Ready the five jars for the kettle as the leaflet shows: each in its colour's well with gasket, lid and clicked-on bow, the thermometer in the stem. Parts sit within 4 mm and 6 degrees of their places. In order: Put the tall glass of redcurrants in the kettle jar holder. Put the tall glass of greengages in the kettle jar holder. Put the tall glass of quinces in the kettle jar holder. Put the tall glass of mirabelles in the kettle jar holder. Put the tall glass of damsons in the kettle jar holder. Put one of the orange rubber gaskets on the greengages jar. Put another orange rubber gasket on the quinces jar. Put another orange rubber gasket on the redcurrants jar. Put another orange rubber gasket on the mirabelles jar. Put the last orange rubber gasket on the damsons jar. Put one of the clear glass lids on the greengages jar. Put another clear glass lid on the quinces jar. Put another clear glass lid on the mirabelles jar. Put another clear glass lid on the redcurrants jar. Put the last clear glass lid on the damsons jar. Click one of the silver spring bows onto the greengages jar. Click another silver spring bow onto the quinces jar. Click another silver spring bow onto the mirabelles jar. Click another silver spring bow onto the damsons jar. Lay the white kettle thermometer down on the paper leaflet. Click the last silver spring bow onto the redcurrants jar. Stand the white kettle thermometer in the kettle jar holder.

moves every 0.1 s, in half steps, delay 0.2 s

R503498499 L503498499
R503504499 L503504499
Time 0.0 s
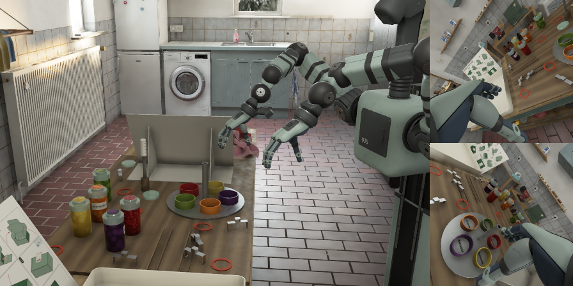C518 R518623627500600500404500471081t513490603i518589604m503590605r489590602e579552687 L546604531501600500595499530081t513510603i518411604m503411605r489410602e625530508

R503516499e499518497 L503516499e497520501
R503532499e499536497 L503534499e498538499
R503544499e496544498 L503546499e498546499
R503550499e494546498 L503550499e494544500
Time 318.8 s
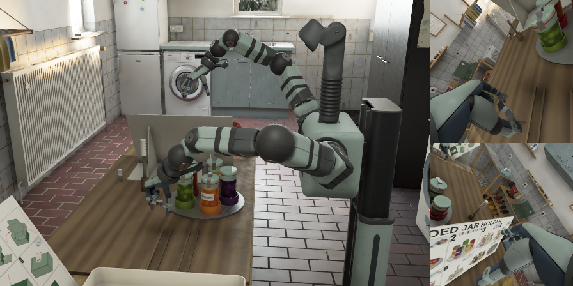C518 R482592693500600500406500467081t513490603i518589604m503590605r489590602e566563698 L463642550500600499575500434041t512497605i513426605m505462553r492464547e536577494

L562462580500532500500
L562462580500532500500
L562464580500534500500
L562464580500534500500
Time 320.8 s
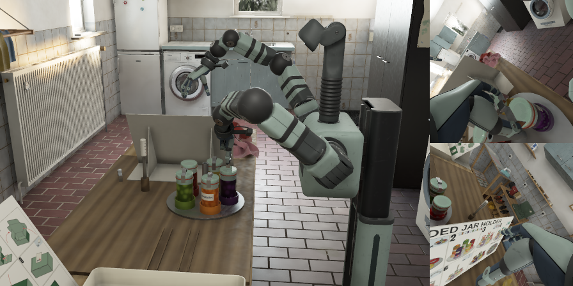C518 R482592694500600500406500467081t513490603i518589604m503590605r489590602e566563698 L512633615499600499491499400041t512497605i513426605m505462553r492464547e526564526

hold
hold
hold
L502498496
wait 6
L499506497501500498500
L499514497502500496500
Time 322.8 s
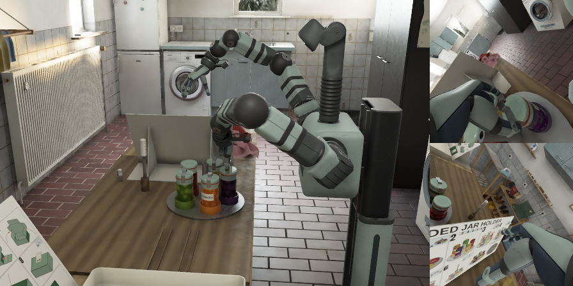C518 R482592694500600500406500467081t513490603i518589604m503590605r489590602e566563698 L511638615502600501490501401041t512497605i513426605m505462553r492464547e524567525

L501504498
L503510499
L503514499
L503516497
L502516496
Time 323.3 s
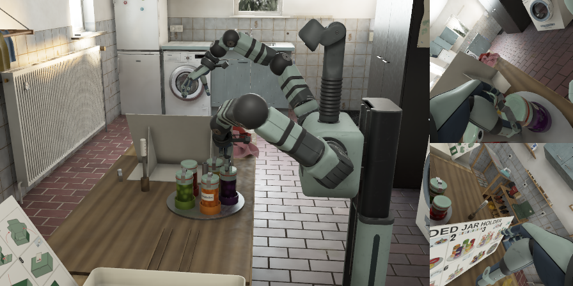C518 R482592694500600500406500467081t513490603i518589604m503590605r489590602e566563698 L511640615502600501490501401041t512497605i513426605m505462553r492464547e523568526

L501516498
L503516499
L502518496
L502524496
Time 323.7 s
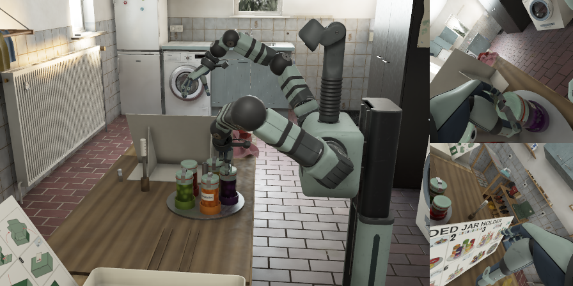C518 R482592694500600500406500467081t513490603i518589604m503590605r489590602e566563698 L511643615502600501490502401041t512497605i513426605m505462553r492464547e522569526

L502526496
L502526496
L500526496
hold
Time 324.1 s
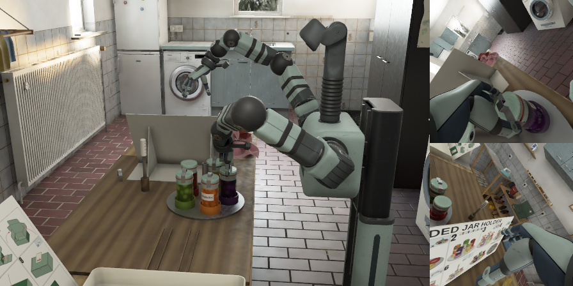C518 R482592694500600500406500467081t513490603i518589604m503590605r489590602e566563698 L511644615501600502490502401041t512498605i512426605m505462553r492464547e522570527

hold
hold
L502512494
L502502494
L502496496
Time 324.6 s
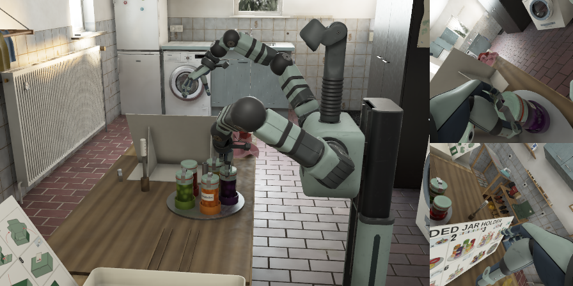C518 R482592694500600500406500467081t513490603i518589604m503590605r489590602e566563698 L511644615501600502490502401041t512498604i512427605m505462553r492464547e522570527

L502488496
L502484494
L503484497
hold
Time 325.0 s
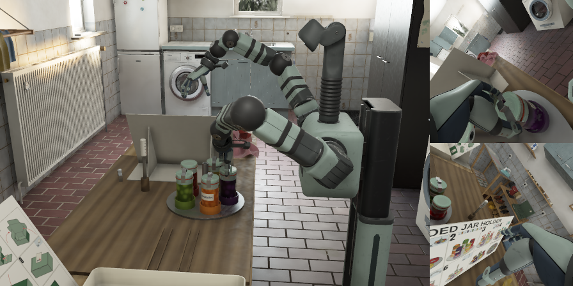C518 R482593694500600500406500467081t513490603i518589604m503590605r489590602e566563698 L511643615502600501490501401041t512498605i513426605m505462553r492464547e522569526

hold
hold
L501500498
L503504499
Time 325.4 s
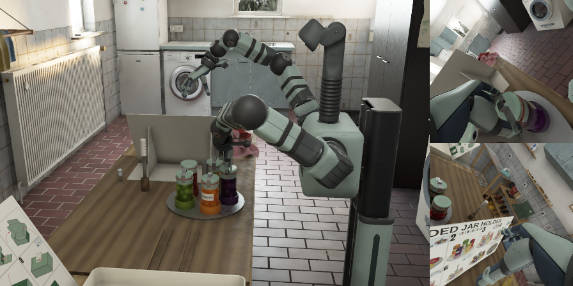C518 R482592694500600500406500467081t513490603i518589604m503590605r489590602e566563698 L511642615502600501490501401041t512498605i513427605m505462553r492464547e523569526

L504506500
L504504500
L503502499
hold
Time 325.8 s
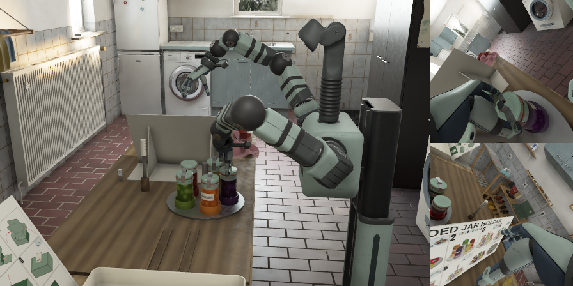C518 R482592694500600500406500467081t513490603i518589604m503590605r489590602e566563698 L511643615502600501490501401041t512498605i513427605m505462553r492464547e522569527

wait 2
Ri501500500r500493501
Rm501500500r500468497
Ri502500500m502500500r501447476
Rr502454458
Rr502475461
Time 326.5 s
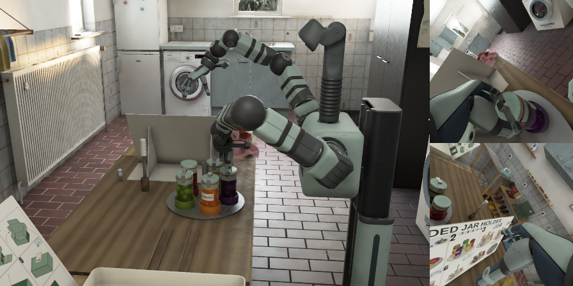C518 R482592694500600500406500467081t513490603i519589604m504590605r489570602e566563698 L511643615502600501490501401041t512498605i513427605m505462553r492464547e522569527

Rr501494477
hold
Rr500500495
Lt501482500i501517499
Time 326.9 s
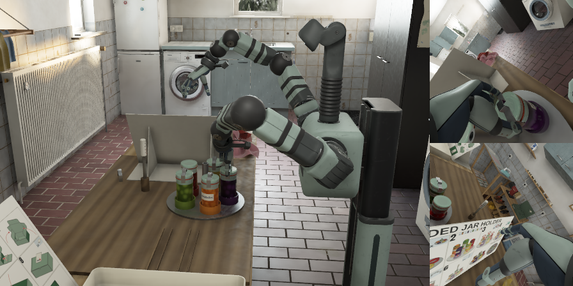C518 R482592694500600500406500467081t513489603i520589604m505590605r492533560e566563698 L511643615502600501490501401041t512498605i513427605m505462553r492464547e522569527

Lt501500500i500501500
Lt500501500i500499500
hold
Lt500499500i500499500
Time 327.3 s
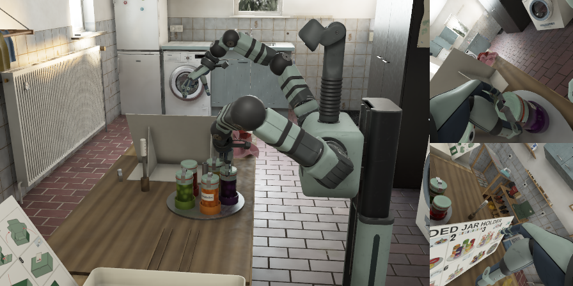C518 R482592694500600500406500467081t513489603i520589604m505590605r492533556e566563698 L511643615502600501490501401044t512500604i513426605m505462553r492464547e522569527

Lt500499500i500499500
Lt500503500i500495500
Lt500508500i500491500m500501504r500501504
Lt500508499i500491500m500502506r500502505
Lt500504500m500501506r500502506
Lt500499501m500500505r500501504
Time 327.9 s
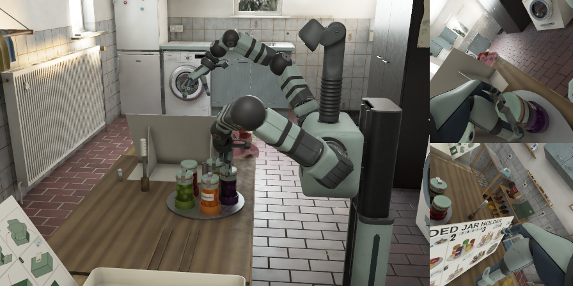C518 R482592694500600500406500467081t513489603i520589604m505590605r492533556e566563698 L511643615502600501490501401054t512506604i512417605m505463555r492465549e522569527

Lm500500504r500500503
Lm500500503r500500502
hold
hold
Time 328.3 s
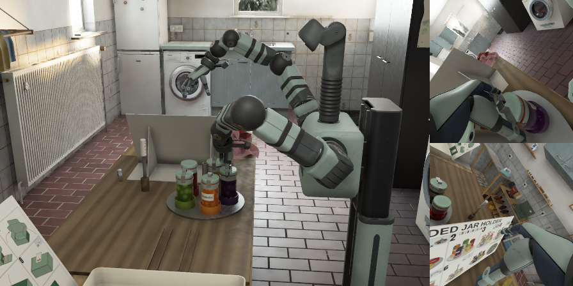C518 R482592694500600500406500467081t513489603i520589604m505590605r492533556e566563698 L511643615502600501490501401056t512507604i512414605m505464561r492466554e522569527

Rt500503501i500494501m500497500 L502486496
Rt500507501i500490501m500493500 L502472496
Rt500510501i500488501m500490500 L499452493500496500500
Rt500511500i500489500m500489500 L494438482500492500500e520484478
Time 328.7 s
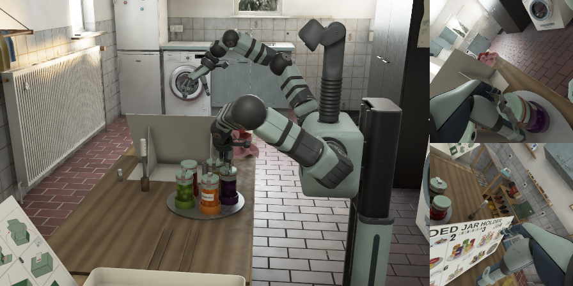C518 R482592694500600500406500467080t513492604i520583605m505587605r492533556e566563698 L511641615502600501490501401055t512507604i512414605m505464562r492466555e523568526

Rt500511500i500490500m500489500 L481436457500486500500
Rt500511500i500489500m500489500 L467442430500480500500
R496494490t500506500i500496500m500489500 L459456411500478500500
R488492482t500506500i500496500m500495500 L458468404500478500500
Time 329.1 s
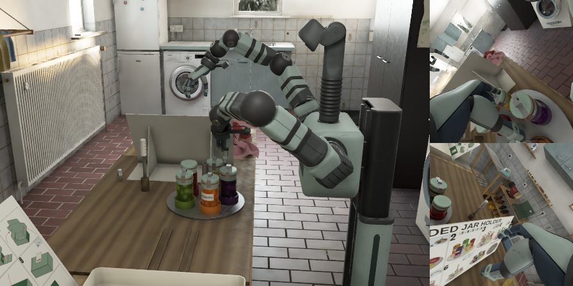C518 R482592694500600500406500467053t513506604i520570606m505573605r492533556e566563698 L507628607502600501501501400055t512507604i512414605m505464562r492466555e530564517

R475496468t500504500m500496500 L457478402498478499500
R463504454500502500500t500504500m500498500 L459484401498478499500
R449510442t500508499i500495499m500495499r500501499 L463488398500478500500
R440512431t500501500i500499500m500499500 L465492397499480502500e531522446
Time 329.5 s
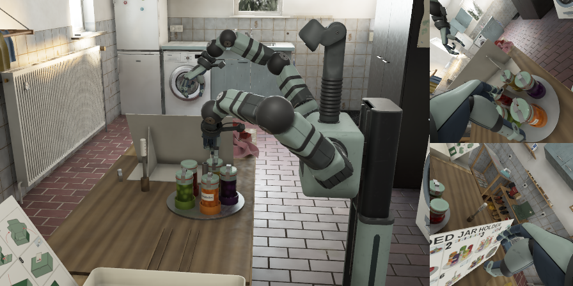C518 R476592687500600500406500467042t513511604i520566606m505566605r492533556e561562694 L497622585502600502518501402055t512507604i512414605m505464562r492466555e538566503

R436516425t499500500 L466494395497480501500e530522454
R434520425499502502500t500498500 L469494394498480499500e531520461
R433522427t500499500 L472496395498480499500
R435522427500502500500 L476496397497480501500
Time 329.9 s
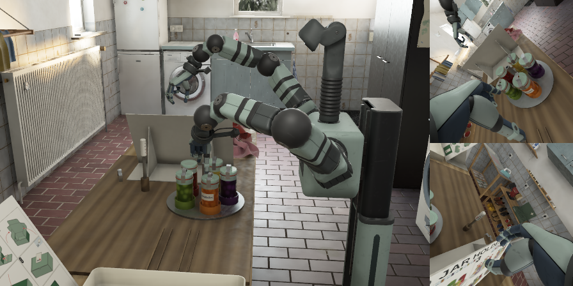C518 R461596672500600500405500468039t512513604i520565605m505565605r492534555e549562684 L489621562502600502533501406055t512507604i512414605m505464562r492466555e546571491

R435526427 L479498396497480501500
R435530427 L479498394498480499500
R438534431501502503500 L479500394498480499500
R440540436 L481500395499480502500
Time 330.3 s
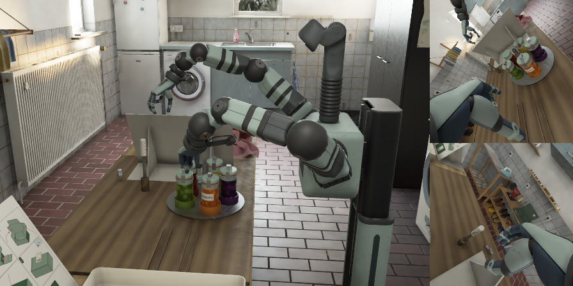C518 R446602656501600500405501469039t513513604i520565606m505565605r492534555e535567667 L484621539502600501547500412055t512507604i512414605m505464562r492466555e553574484

R453544448 L486500394499480502500e510522482
R469544461 L489500396498480499500e501522487
R482538480 L491502397498480499500
R494530493 L493502397497482501500
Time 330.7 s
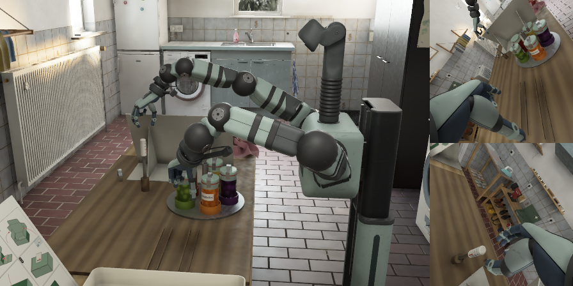C518 R435611643500600500405500470039t513513604i520565606m505565605r492534555e526576653 L480622515501600502560500420055t512507604i512414605m505464562r492466555e557579480

R502518501 L496502394496482500500
R504512502 L499502393496480500500
L498504395497480501500
L501508399498480499500
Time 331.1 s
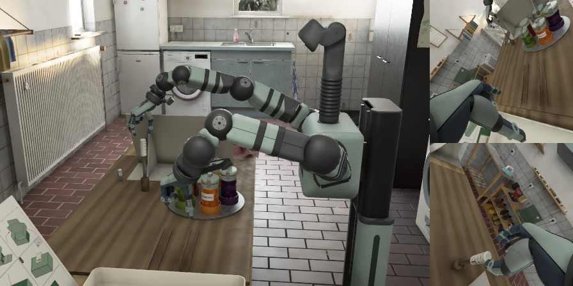C518 R433616642500600500405500470039t513513604i520565606m505565605r492534555e525578653 L478623491501600500571499429055t512507604i512414605m505464562r492466555e558579480

L505510411498482499500
L508508430498486499500
L506508455498490499500
L506510476497492501500
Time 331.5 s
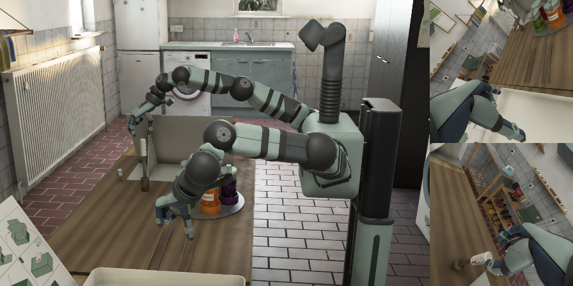C518 R433616642500600500405500470039t513513604i520565606m505565605r492534555e525578653 L479625471502600500579499439055t512507604i512414605m505464562r492466555e555578481

L505508489
hold
L503498503500500500500
hold
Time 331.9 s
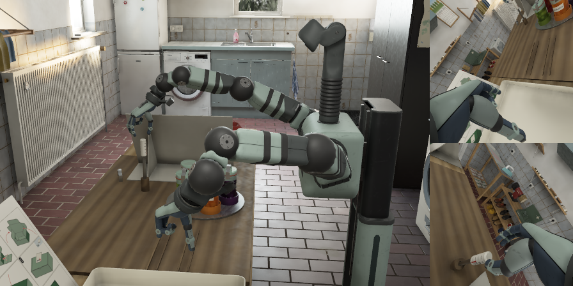C518 R433616642500600500405500470039t513513604i520565606m505565605r492534555e525578654 L479627467502600499582498442055t512507604i512414605m505464562r492466555e555579481

hold
hold
R506500502 L505498504
R507500505 L504496506
R507500505 L504496506
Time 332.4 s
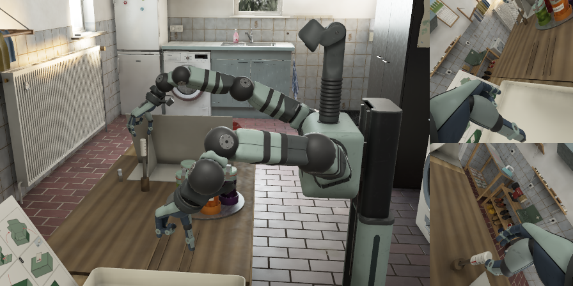C518 R433616642500600501405500470039t513513604i520565606m505565605r492534555e525578654 L479627467502600499582498442055t512507604i512414605m505464562r492466555e555579480

hold
hold
hold
R507508503498502499500
R509518504
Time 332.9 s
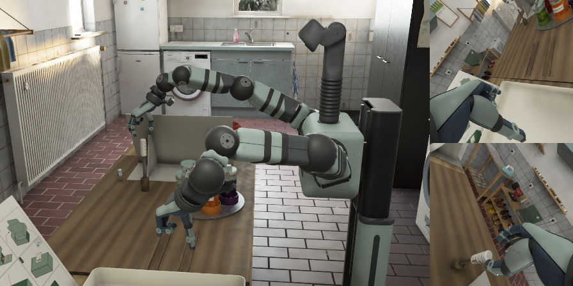C518 R433616642500600500405500470039t513513604i520565606m505565605r492534555e525578654 L479626468502600499581498442055t512507604i512414605m505464562r492466555e556579480

R508528506
R508536506
R507536503e495516522
R506530502e494518515
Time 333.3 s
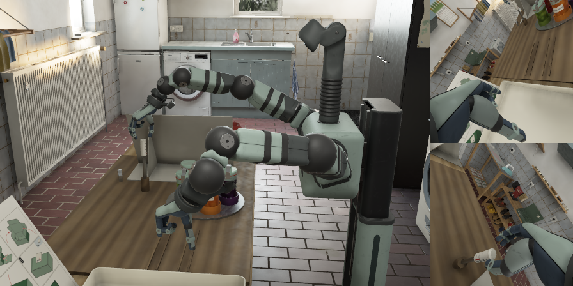C518 R434621643500600500404500471039t513513604i520565606m505565605r492534555e526578660 L479626468502600500582498442055t512507604i512414605m505464562r492466555e556579480

R506526502
R504518500
R504512500
R504508502
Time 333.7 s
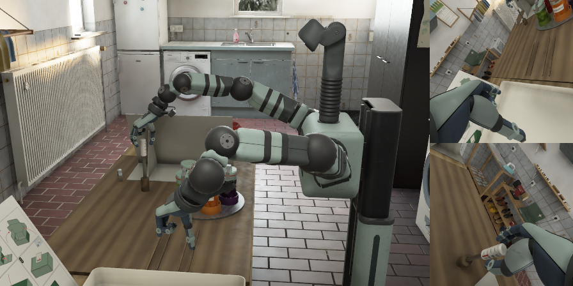C518 R435628643500600500404500471039t513513604i520565606m505565605r492534555e525581663 L479627468502600499581498442055t512507604i512414605m505464562r492466555e556579480

R503504503
hold
hold
hold
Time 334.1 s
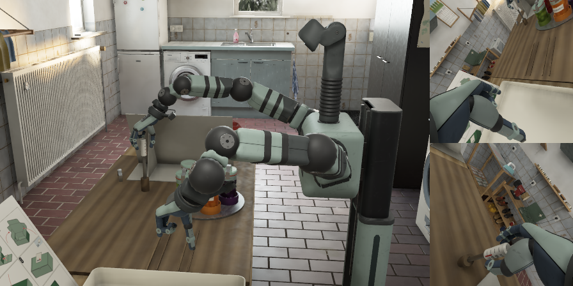C518 R435629643500600500404500471039t513513604i520565606m505565605r492534555e525581664 L479626468502600499582498442055t512507604i512414605m505464562r492466555e556579480

Rt500503500i500496500m500496500
Rt500505500i500495500m500495500
Ri500495500m500495500
Rt500504500i500494500m500495500
Rt500504500i500494500m500495500
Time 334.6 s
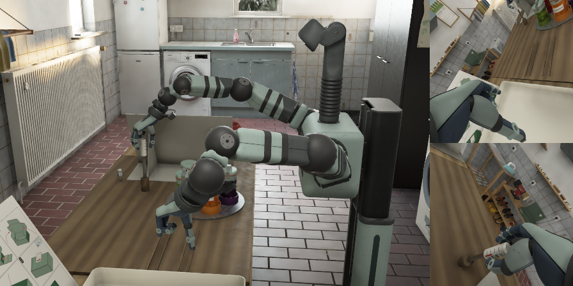C518 R435629643500600500404500471031t513517604i520561606m505561605r492534555e525581664 L479626468502600499582498442055t512507604i512414605m505464562r492466555e556579480

Ri500494500m500495500
Rt500504500i500494500m500495500
Rt500504500i500494500m500495500
Rt500504500i500494500m500495500
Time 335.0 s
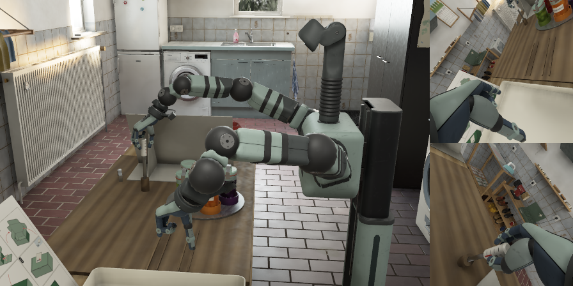C518 R435629643500600500404500471021t513521604i520554606m505555605r492534555e525581664 L479626468502600499582498442055t512507604i512414605m505464562r492466555e556579480

Rt500504500i500494500m500495500
Rt500499500i500494500m500500499
Ri500493500
Rt500506499i500497499m500496499
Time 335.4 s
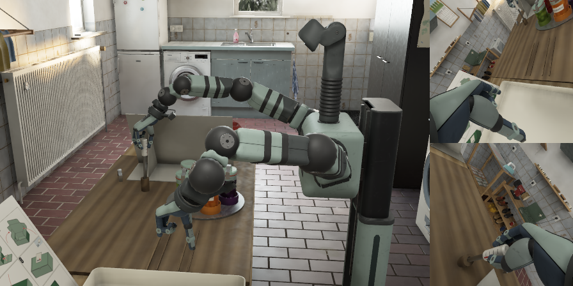C518 R435629643500600500404500471015t513522605i520547606m505552606r492534555e525581664 L479626468502600499582498442055t512507604i512414605m505464562r492466555e556579480

Rt501514497i499496498m500493498r500500498
Rt501512497
Rt501512497i499496498m500493497r500500498
Rr500500498
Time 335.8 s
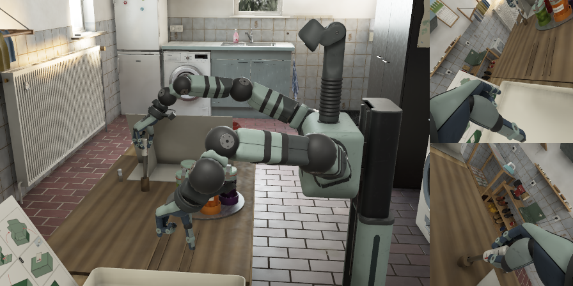C518 R435629643500600500404500471011t513524604i520544605m505552606r492534554e525581664 L479626468502600499582498442055t512507604i512414605m505464562r492466555e556579480

Rt500512497m499491497r500500498
Rr500500498
Rr500500498
hold
R504494502t499511497m500490496r500500498
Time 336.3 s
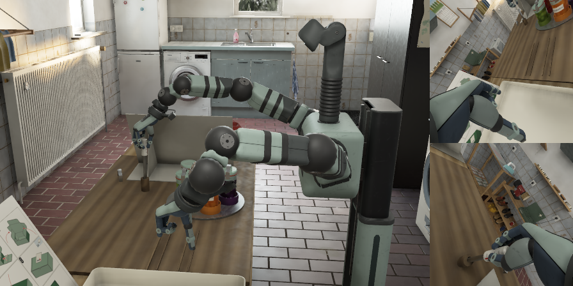C518 R435629643500600500404500471009t513525604i520542604m505551606r492534551e525581664 L479626468502600499582498442055t512507604i512414605m505464562r492466555e556579480

R504484502
R504466502
R506448502i499499500r500501498
R510430496500498500500t499512496m500490495
